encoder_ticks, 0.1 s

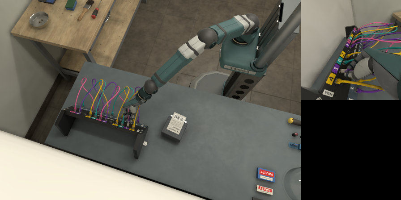R joints -51 64 55 10 75, 550 675 984, -13 77 -63, 97 -2 -23, 1, tips 14 35 125, 16 58 127, 7 45 63. Torso joints 672. Base. Camera 279 937 2090, 16 -34 -93, -95 -31 -5
1462,2777,2674,2167,2907,1,14,35,125,16,58,127,7,45,63,672,0,0,2048

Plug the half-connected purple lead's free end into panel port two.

1462,2782,2668,2169,2906,0,16,46,122,17,45,123,7,45,63,672,0,0,2048
